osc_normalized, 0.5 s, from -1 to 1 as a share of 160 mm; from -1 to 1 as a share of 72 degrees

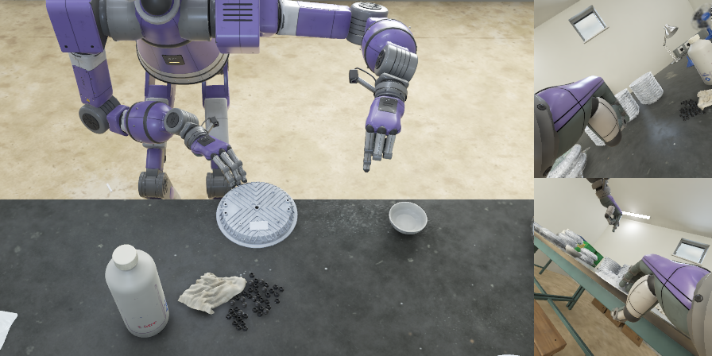R 388 179 -5, 62 49 -61, 49 38 79, 44, tips 15 17 124, 21 76 126, 4 76 125, -12 77 122. L 539 451 219, 55 -15 -82, -79 21 -57, 0, tips 21 -44 80, 18 -48 125, 6 -44 74, -10 -40 67. Camera 1236 244 1003, -65 1 -76, 0 100 1

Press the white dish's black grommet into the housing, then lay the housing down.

[0.277, 0.148, 0.000, 0.000, 0.000, 0.000, 0.08, 0.000, 0.000, 0.000, 0.000, 0.000, 0.000, 0.000, 0.000, 0.000, 0.000, 0.000, 0.000, 0.000, 0.000, 0.000, 0.000, 0.000, 0.000, 1.00, 0.000, 0.000, 0.000, 0.000, 0.000, 0.000, 0.000, 0.000, 0.000, 0.000, 0.000, 0.000]
